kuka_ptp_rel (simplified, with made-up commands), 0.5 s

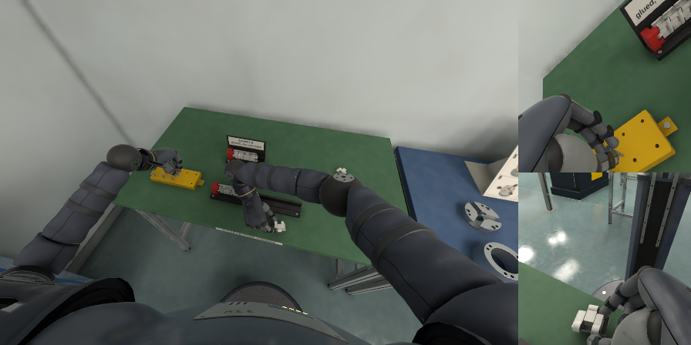R joints 61 -10 -100 54 91 -115 -101, 370 -14 30, 4 -58 -81, -100 -8 1, 10, tips 15 29 125, 15 66 126, 6 44 68, -10 40 60, -21 40 55. L joints 3 47 -5 111 39 -67 12, 502 363 90, 2 4 -100, -99 12 -2, 0, tips 16 -41 125, 24 -57 125, 6 -53 126, -10 -41 60, -22 -40 55. Torso joints 768. Base. Head 7 54. Camera 123 9 651, 59 7 -81, 12 -99 0

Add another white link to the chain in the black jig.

R: PTP_REL {A1 1.92, A2 0.23, A3 -1.43, A4 1.17, A5 3.31, A6 0.04, A7 1.24}
R: GRIP(0.0)
L: PTP_REL {A1 -0.05, A2 -0.05, A3 -0.03, A4 -0.09, A5 -0.05, A6 0.12, A7 -0.04}
SET_torso({t1 0.8})
